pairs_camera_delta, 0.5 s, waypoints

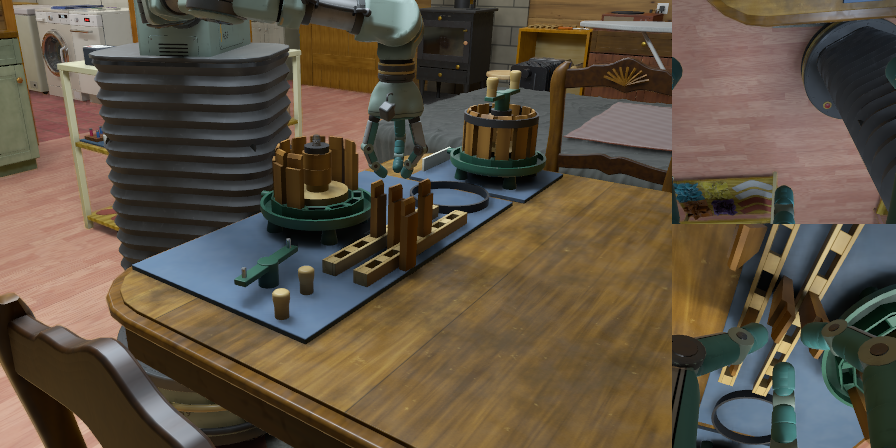R 102 -96 1095, 2 93 36, -72 -23 66, 28, tips 0 -22 146, 19 11 147, -19 11 147. L 98 -497 1622, 1 93 37, -20 36 -91, 142, tips 0 82 147, 71 -41 147, -71 -41 147. Base. Camera 1186, -1 -93 -37

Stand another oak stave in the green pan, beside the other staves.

R: position x=+0 y=+34 z=+13 rotation rx=+0.1 ry=+0.7 rz=+0.3 grip=-1 thumb thumb_x=+0 thumb_y=+1 thumb_z=+0 index index_x=+0 index_y=+0 index_z=+0 middle middle_x=+0 middle_y=+0 middle_z=+0 | L: position x=+0 y=+0 z=+0 rotation rx=+0.0 ry=+0.0 rz=+0.0 | base forward=+1 left=+0 turn_left=+0.0
